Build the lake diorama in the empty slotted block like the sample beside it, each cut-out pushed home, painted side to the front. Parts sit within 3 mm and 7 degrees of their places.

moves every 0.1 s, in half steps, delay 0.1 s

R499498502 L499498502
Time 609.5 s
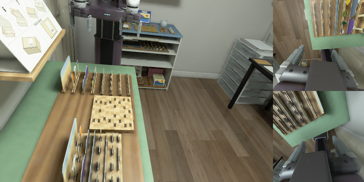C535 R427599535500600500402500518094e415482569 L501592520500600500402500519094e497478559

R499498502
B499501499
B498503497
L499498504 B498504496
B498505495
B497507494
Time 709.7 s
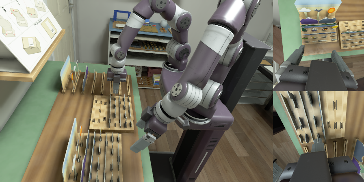C535 R490648450500600501400500491002e525532465 L515618353455589508518500598094e569514382

R502520501
R502510501
R502504501
hold
R502502501500498500500
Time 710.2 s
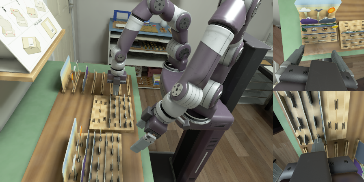C535 R490650450500600501400500491002e523533464 L515618353455589508518500598094e569514382

hold
hold
R502502501500500500515
hold
hold
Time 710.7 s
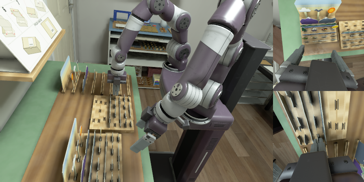C535 R491651450500600501400500490017e523533464 L515618353455589508518500598094e569514382

hold
R502494501
R502476501
R501454503
R492434512
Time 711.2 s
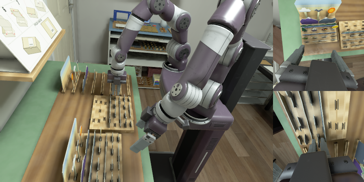C535 R490649450500600501400500490017e524532464 L515618353455589508518500598094e569514382

R484426525
R465444549
R447470573
R437488585
R433496588500500500500
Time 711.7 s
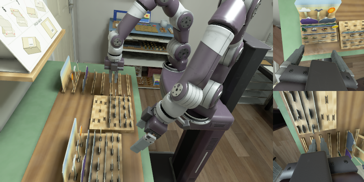C535 R484635459500600501400500490017e528526472 L515618353455589508518500598094e569514382

R435500589
R438502588
R438506588
R436512587
R436518587
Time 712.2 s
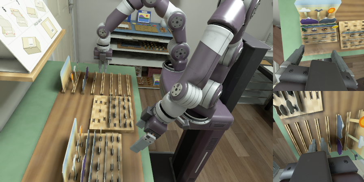C535 R467635482501600500400501490017e518531483 L515618353455589508518500598094e569514382

R441528583
R458552561
R477572535
R490572515
R497556505
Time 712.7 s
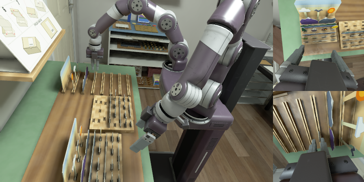C535 R454646499501600500400501490017e507544492 L514618353455589508518500598094e569514382

R503532499
R503512499
hold
hold
R500498500500500500484
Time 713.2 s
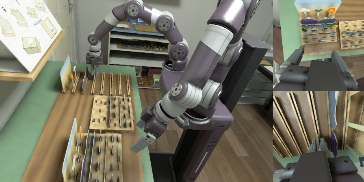C535 R454654499500600500400501490017e504548492 L515618353455589508518500598094e569514382

hold
hold
hold
R503494499
R503474499
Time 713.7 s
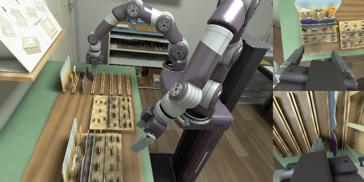C535 R453653499501600500400501490002e504548492 L515618353455589508518500598094e569514382

R504450493
R514432471
R527428444
R536438419
R542450406
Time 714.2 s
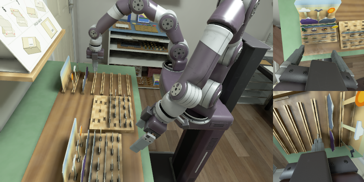C535 R456641494500600501400500490002e510540488 L514618353455589508518500598094e569514382

R544462400
R545470398
R545476398
R546478396
R547482395
